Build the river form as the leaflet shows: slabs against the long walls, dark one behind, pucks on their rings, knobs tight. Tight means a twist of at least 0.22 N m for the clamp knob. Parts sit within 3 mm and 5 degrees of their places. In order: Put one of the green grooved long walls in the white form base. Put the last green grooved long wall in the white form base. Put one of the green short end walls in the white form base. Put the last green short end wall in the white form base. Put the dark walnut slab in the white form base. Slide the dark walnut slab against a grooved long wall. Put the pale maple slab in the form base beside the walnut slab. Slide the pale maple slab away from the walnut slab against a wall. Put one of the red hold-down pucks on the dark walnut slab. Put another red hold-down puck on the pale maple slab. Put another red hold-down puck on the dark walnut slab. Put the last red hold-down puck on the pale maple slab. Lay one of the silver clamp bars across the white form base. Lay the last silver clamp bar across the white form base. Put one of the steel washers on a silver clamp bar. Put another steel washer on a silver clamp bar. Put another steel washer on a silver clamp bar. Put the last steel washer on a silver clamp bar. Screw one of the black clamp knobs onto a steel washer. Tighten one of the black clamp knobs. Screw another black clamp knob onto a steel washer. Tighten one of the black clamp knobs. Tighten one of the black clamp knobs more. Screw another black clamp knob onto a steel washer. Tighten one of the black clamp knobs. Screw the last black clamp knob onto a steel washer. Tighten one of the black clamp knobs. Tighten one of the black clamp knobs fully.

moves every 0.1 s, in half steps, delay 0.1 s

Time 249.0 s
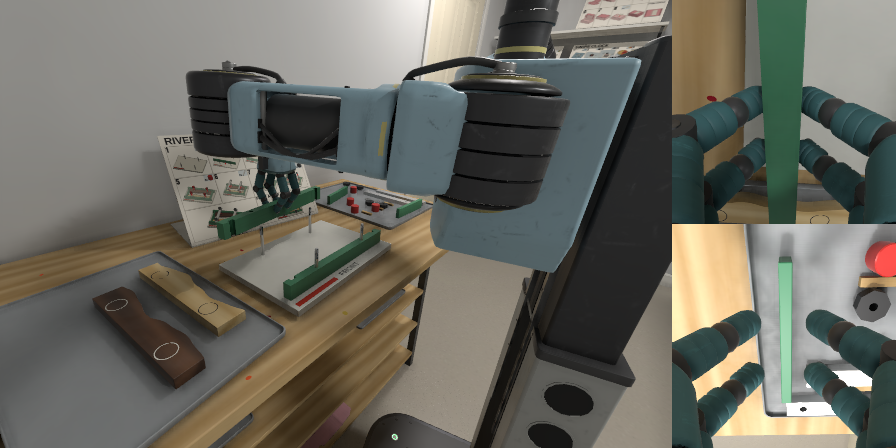C523 R561568493500600500426500567025t519479631i519520631m481521631r481479631e619472463 L469563423499600499582500443012t519514630i519485631m481485631r481514630e471508348

L517498518
L505498505502504499500
hold
hold
hold
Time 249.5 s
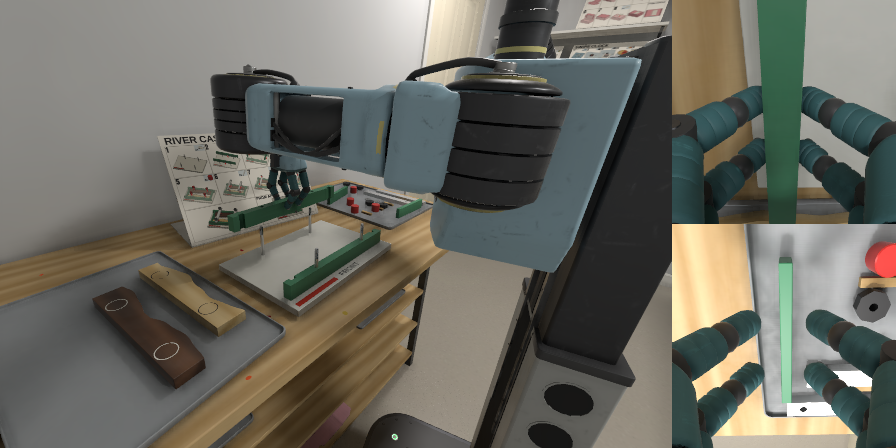C523 R561568493500600500426500567025t519479631i519520631m481521631r481479631e619472463 L472563428499600500578501438012t519514630i519485631m481485631r481514630e473509350

L501504496
L498510494
L498514492500498500500
L498514494
L499514496
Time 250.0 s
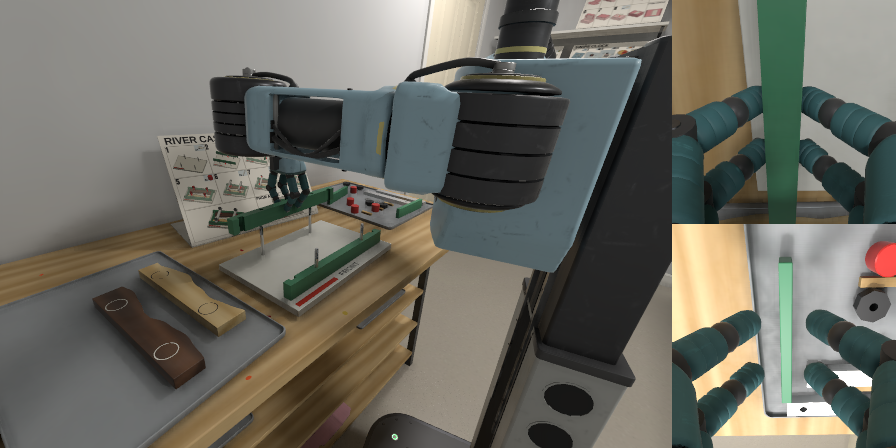C523 R561568493500600500426500567025t519479631i519520631m481521631r481479631e619472463 L471565427499600500579500438012t519514630i519485631m481485631r481514630e473510350

L501512496
Li500545464m500545464r500457467
L501506498
hold
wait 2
L501502498
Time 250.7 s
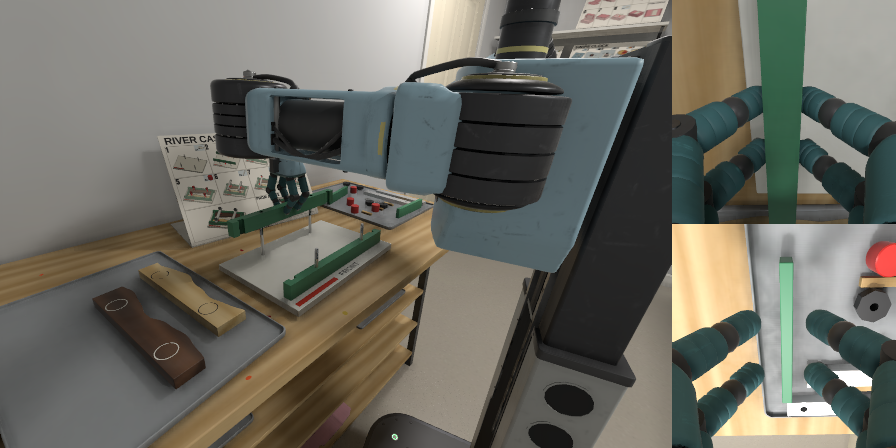C523 R561568493500600500426500567025t519479631i519520631m481521631r481479631e619472464 L471566427499600500579501439012t519514630i519485631m481485631r481514630e473510350

L501500496
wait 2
L501500496
hold
Lt499473484
L501500498
hold
L504500499
hold
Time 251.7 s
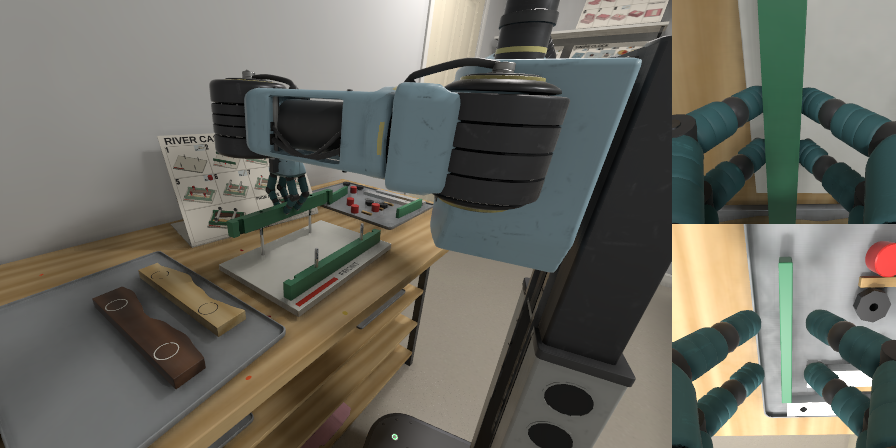C523 R561568493500600500426500567025t519479631i519520631m481521631r481479631e619472463 L471566427499600500579501439012t518514630i519485631m481485631r481514630e473510350

L503500497
hold
L503500495
hold
L501500496
L498500499
hold
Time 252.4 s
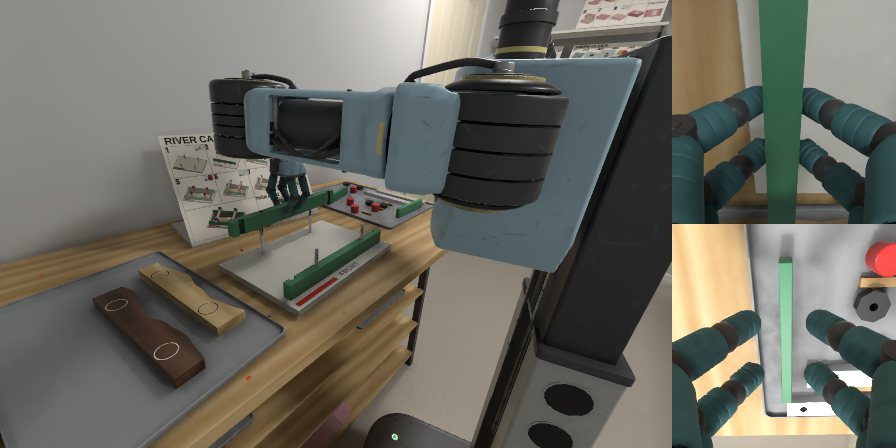C523 R561568493500600500426500567025t519479631i519520631m481521631r481479631e619472463 L471566427499600500579501439012t518514630i519485631m481485631r481514630e472510350

hold
L501500498
hold
L501502496
L501504496
L501506498
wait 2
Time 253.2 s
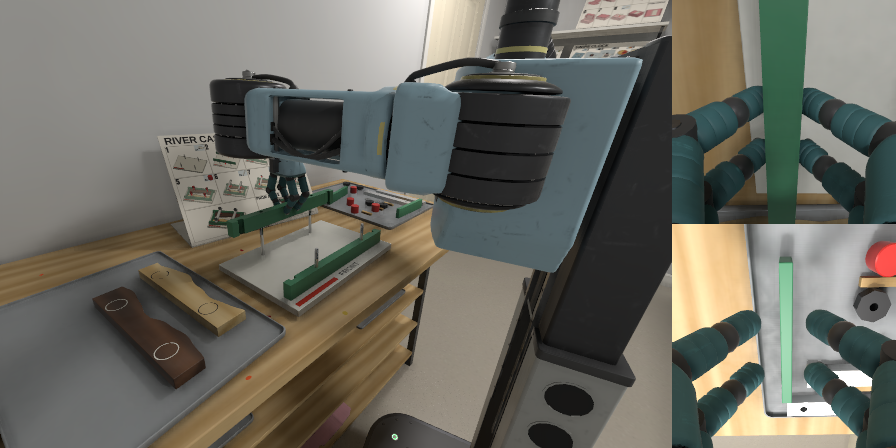C523 R561568493500600500426500567025t519479631i519520631m481521631r481479631e619472464 L471566427499600500579501439012t518514630i519485631m481485631r481514630e473510350

hold
L501502498
L501500498500498500500
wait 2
L501500496
L500500494
L501500496
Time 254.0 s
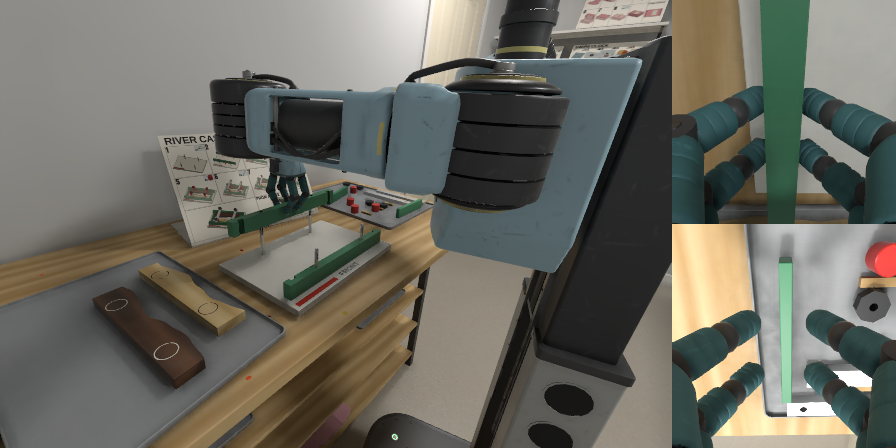C523 R561568493500600500426500567025t519479631i519520631m481521631r481479631e619472463 L471566427499600500579501439012t518514630i519485631m481485631r481514630e473510350

L501500498
L500500500
L501500502
hold
L504500499
hold
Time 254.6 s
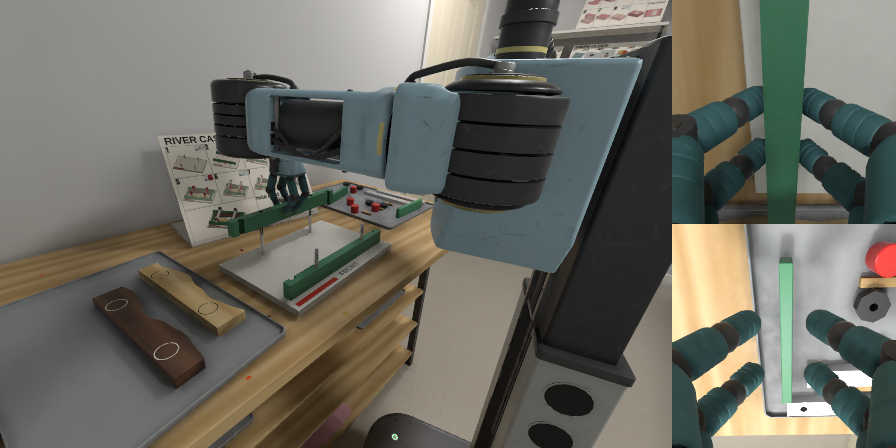C523 R561568493500600500426500567025t519479631i519520631m481521631r481479631e619472463 L471566427499600500579501439012t518514630i519485631m481485631r481514630e473510351

L505500495
L503500495
L498500494
hold
L495500495
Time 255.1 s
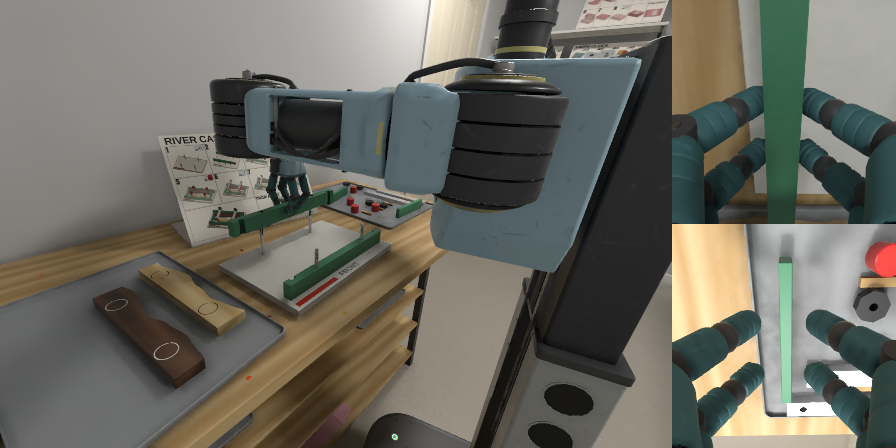C523 R561568493500600500426500567025t519479631i519520631m481521631r481479631e619472463 L471566427499600500579501439012t518514630i519485631m481485631r481514630e473510350

L497500497
L501500498
hold
L504502499
hold
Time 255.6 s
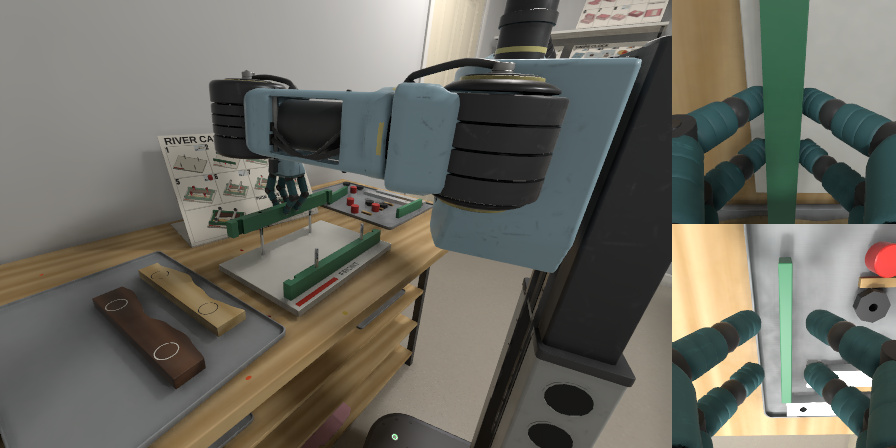C523 R560568493500600500426500567025t519479631i519520631m481521631r481479631e619472463 L471566427499600500580501439012t518514630i519485631m481485631r481514630e472510350

L504504499
hold
Lt501473485m499545463r499458468
hold
hold
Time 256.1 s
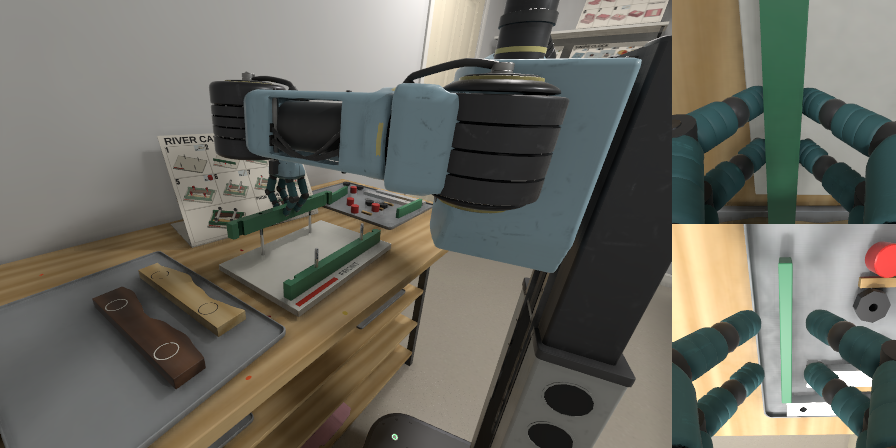C523 R561568493500600500426500567025t519479631i519520631m481521631r481479631e619472463 L471567427499600500580501439013t519514630i519485631m481485631r481514630e473510350

L501506498501500496500
L499514498500500494500
L498520499502500491500
L498522499
L499522498
L501522498
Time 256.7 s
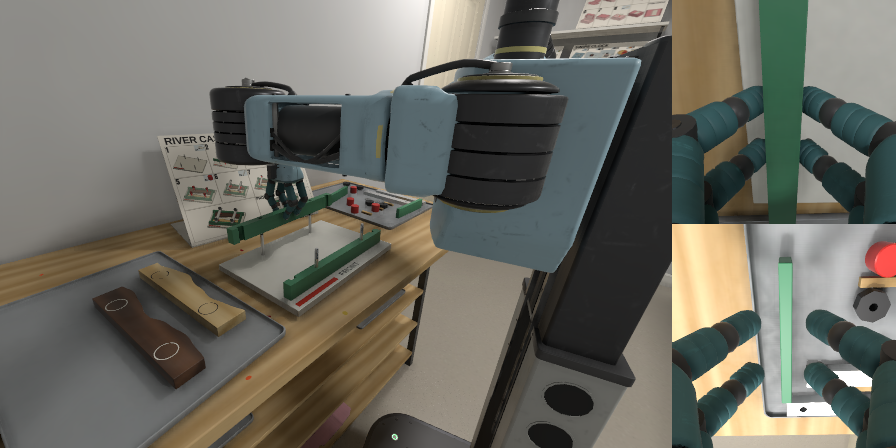C523 R561568493500600500426500567025t519479631i519520631m481521631r481479631e619472463 L470571427503600500579498439013t519514630i519485631m481485631r481514630e473513350

L503518497501500504500
L505514496500500508500
L505514496
hold
hold
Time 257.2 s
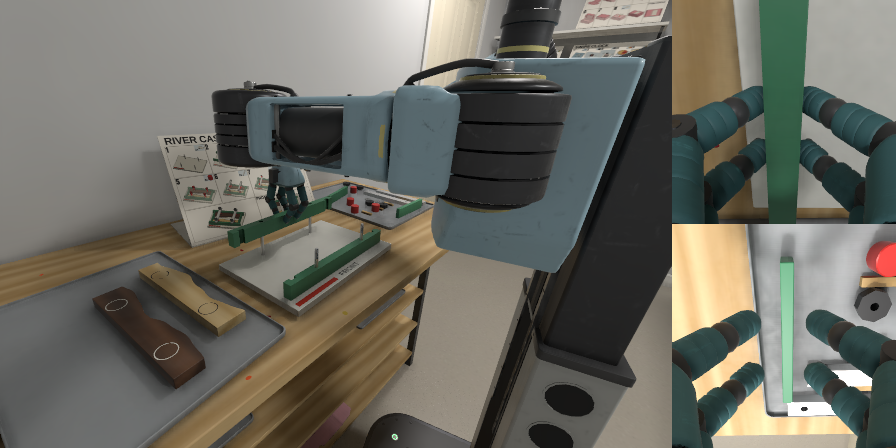C523 R561568493500600500426500567025t519479631i519520631m481521631r481479631e619472464 L471572427499600500579501439012t519514630i519485631m481485630r481514630e473513350

Lt500471483i500544466m500544466r500457467
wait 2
L503506497502500499500
L505498495504500501500
L504492493507500502500
L504486493507500502500
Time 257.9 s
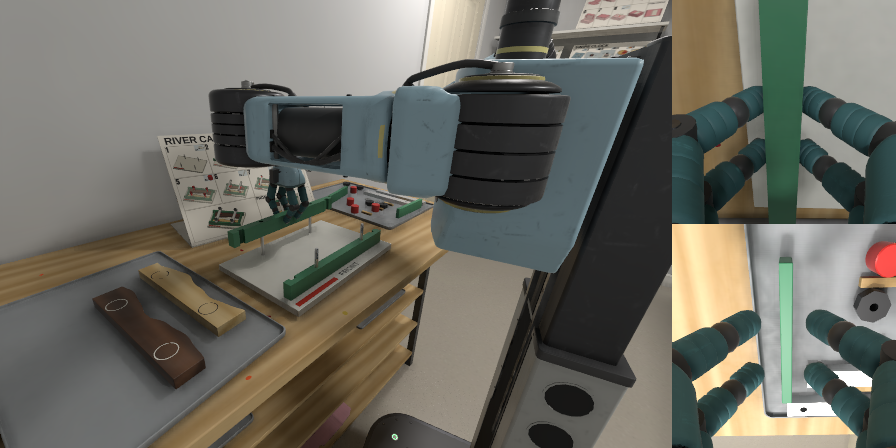C523 R561568493500600500426500567025t519479631i519520631m481521631r481479631e619472464 L471572427498600502579502439012t519514630i519485631m481485631r481514630e472513349

L504490493506500500500
L504498493
L503508495
L503514497498500499500
L504516499493500498500
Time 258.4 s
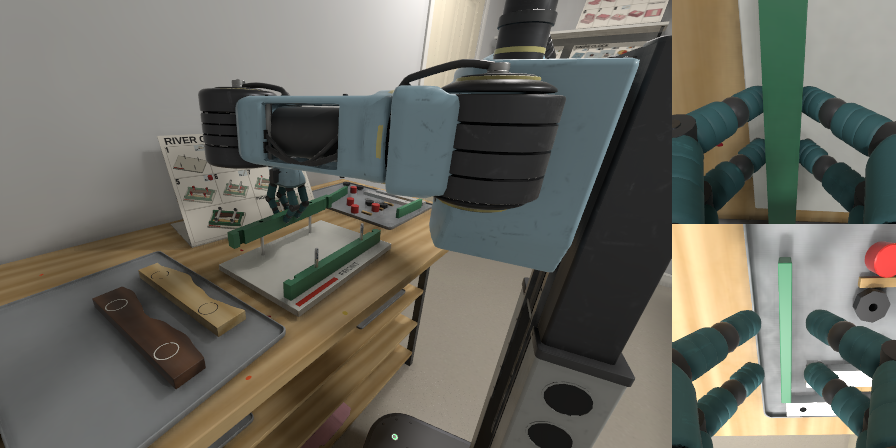C523 R561568493500600500426500567025t519479631i519520631m481521631r481479631e619472463 L471572426498600505579504439012t519514630i519485631m481485631r481514630e471513347

L502512501491500498500
L502508501493500498500
hold
hold
hold
